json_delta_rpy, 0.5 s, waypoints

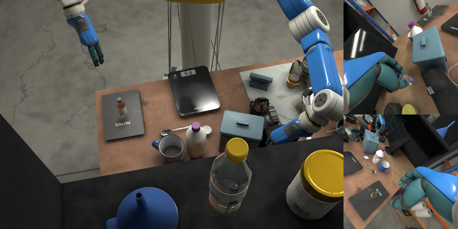R 493 -265 312, 0 0 -100, 84 54 0, 49, tips 15 15 124, 21 79 126, 4 79 125. L 685 330 164, 0 0 -100, -48 88 0, 18, tips 15 -30 124, 22 -62 125, 4 -63 125. Base. Camera 1205 123 1154, -52 -11 -85, -14 99 -5

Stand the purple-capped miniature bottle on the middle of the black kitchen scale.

{"right": {"position": {"x": 0.0, "y": -0.2, "z": 1.0}, "rotation": {"roll": 0.0, "pitch": -0.1, "yaw": 0.0}, "thumb": {"thumb_x": 0.1, "thumb_y": 0.2, "thumb_z": 0.0}, "index": {"index_x": 0.0, "index_y": 0.2, "index_z": 0.0}, "middle": {"middle_x": 0.0, "middle_y": 0.1, "middle_z": 0.0}}, "left": {"position": {"x": 0.2, "y": 0.1, "z": 11.4}, "grip": 0.03, "thumb": {"thumb_x": 1.2, "thumb_y": -15.7, "thumb_z": -4.4}, "index": {"index_x": -0.8, "index_y": 9.9, "index_z": -3.0}, "middle": {"middle_x": -0.4, "middle_y": 4.9, "middle_z": -1.8}}, "base": {"forward": 0.0, "left": 0.2, "turn_left": 0.0}}
